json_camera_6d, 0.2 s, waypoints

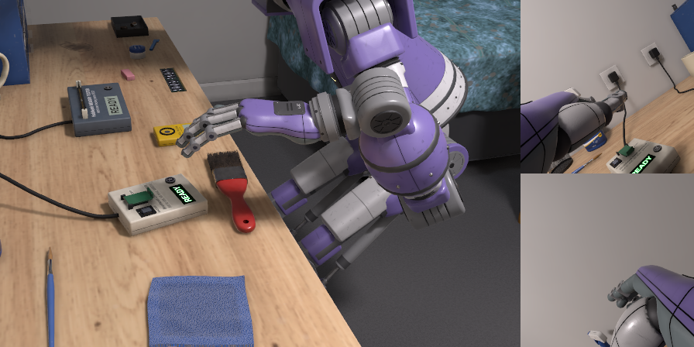R -178 -442 972, 16 72 -68, -97 -3 -26, 96, tips 15 -12 123, 21 106 124, 4 106 125, -13 107 122. L -44 -18 898, -58 67 46, 81 46 36, 12, tips 68 -88 86, 29 -112 119, 6 -119 126, -19 -111 121. Camera 533, 3 -86 -50
{"right": {"position": [-0.178, -0.442, 0.972], "rotation": [0.206, -0.698, -0.686, -0.965, -0.029, -0.260], "gripper": 0.096, "thumb": [0.015, -0.012, 0.123], "index": [0.021, 0.106, 0.124], "middle": [0.004, 0.106, 0.125], "ring": [-0.013, 0.107, 0.122]}, "left": {"position": [-0.044, -0.018, 0.898], "rotation": [-0.027, -0.578, 0.815, 0.811, 0.464, 0.356], "gripper": 0.012, "thumb": [0.068, -0.088, 0.086], "index": [0.029, -0.112, 0.119], "middle": [0.006, -0.119, 0.126], "ring": [-0.019, -0.111, 0.121]}}

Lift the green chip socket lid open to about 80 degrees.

{"right": {"position": [-0.178, -0.442, 0.972], "rotation": [0.206, -0.698, -0.686, -0.965, -0.029, -0.260], "gripper": 0.096, "thumb": [0.015, -0.012, 0.123], "index": [0.021, 0.106, 0.124], "middle": [0.004, 0.106, 0.125], "ring": [-0.013, 0.107, 0.122]}, "left": {"position": [-0.050, -0.011, 0.901], "rotation": [0.021, -0.515, 0.857, 0.826, 0.492, 0.276], "gripper": 0.012, "thumb": [0.068, -0.088, 0.086], "index": [0.030, -0.112, 0.119], "middle": [0.006, -0.119, 0.126], "ring": [-0.018, -0.111, 0.121]}}
